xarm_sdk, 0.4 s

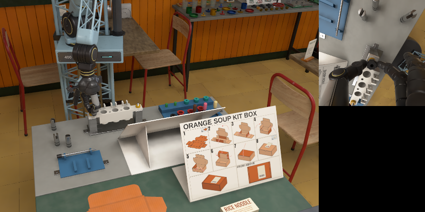R 533 83 928, 1 0 -100, -84 -55 -1, 26, tips 0 -25 176, 30 96 176, 0 24 178, -30 94 176. Base. Camera 1815 248 1786, -83 10 -55, 9 100 3
arm.set_servo_cartesian([533.1, 83.1, 927.9, -179.6, 0.0, -56.9])
arm.set_gripper_position(143)
arm.move_thumb(0.0, -25.3, 175.9)
arm.move_index(30.3, 96.0, 176.2)
arm.move_middle(0.0, 23.6, 178.2)
arm.move_ring(-30.3, 94.2, 175.9)
base.move(0.0, 0.0, 0.0)

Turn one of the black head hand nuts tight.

arm.set_servo_cartesian([533.4, 82.1, 927.6, -179.6, -0.1, -23.7])
arm.set_gripper_position(200)
arm.move_thumb(0.0, -32.1, 176.0)
arm.move_index(30.3, 106.9, 170.3)
arm.move_middle(0.0, 29.4, 177.8)
arm.move_ring(-30.3, 105.2, 170.9)
base.move(0.1, 0.0, 0.0)
